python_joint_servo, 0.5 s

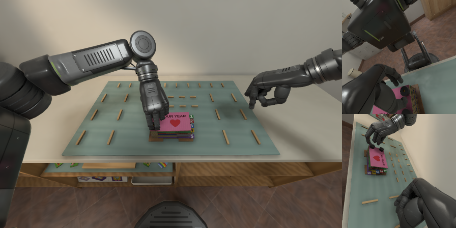R joints 127 74 -90 114 111 -72 -7, 451 -264 161, 0 0 -100, 64 77 0, 0, tips 21 44 80, 17 48 125, 6 43 74, -10 40 66, -22 39 60. L joints 114 24 -91 84 136 -101 -96, 438 64 101, 0 0 -100, 95 30 0, 34, tips 15 -22 124, 24 -71 125, 7 -71 125, -9 -40 66, -21 -39 60. Torso joints 147. Base. Head 0 36. Camera 191 -2 418, 66 0 -75, 0 -100 0
right.servo_j([2.213, 1.293, -1.567, 1.998, 1.932, -1.250, -0.123])
right.gripper.move(0.000)
right.move_thumb(0.021, 0.044, 0.080)
right.move_index(0.017, 0.048, 0.125)
right.move_middle(0.006, 0.043, 0.074)
right.move_ring(-0.010, 0.040, 0.066)
right.move_little(-0.022, 0.039, 0.060)
left.servo_j([1.981, 0.412, -1.584, 1.468, 2.379, -1.754, -1.684])
left.gripper.move(0.034)
left.move_thumb(0.015, -0.022, 0.124)
left.move_index(0.024, -0.071, 0.125)
left.move_middle(0.007, -0.071, 0.125)
left.move_ring(-0.009, -0.040, 0.066)
left.move_little(-0.021, -0.039, 0.060)
torso.move(0.147)
base.move(0.000, 0.000, 0.000)
head.move(0.002, 0.629)

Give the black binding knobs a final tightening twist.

right.servo_j([2.210, 1.293, -1.570, 1.998, 1.930, -1.247, -0.125])
right.move_middle(0.006, 0.043, 0.075)
left.servo_j([1.994, 0.441, -1.601, 1.389, 2.382, -1.646, -1.526])
left.move_little(-0.021, -0.040, 0.059)
torso.move(0.148)
